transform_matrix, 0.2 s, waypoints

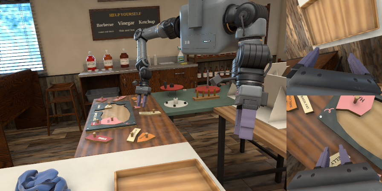R 259 -333 87, 34 16 -93, 41 -91 0, 32. L 434 468 233, 34 13 -93, -73 -59 -35, 94. Base. Camera 911 740 487, -51 -82 -26, -83 55 -7
right matrix: 0.843 0.413 0.345 0.259 0.383 -0.911 0.155 -0.333 0.378 0.001 -0.926 0.087; gripper: 0.032
left matrix: 0.591 -0.730 0.343 0.434 -0.800 -0.586 0.128 0.468 0.107 -0.350 -0.931 0.233; gripper: 0.094
base: 0.000 0.000 0.000

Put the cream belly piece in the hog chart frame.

right matrix: 0.773 0.550 0.316 0.221 0.510 -0.835 0.206 -0.329 0.378 0.002 -0.926 0.086
left matrix: 0.591 -0.730 0.342 0.434 -0.800 -0.586 0.129 0.468 0.106 -0.350 -0.931 0.233
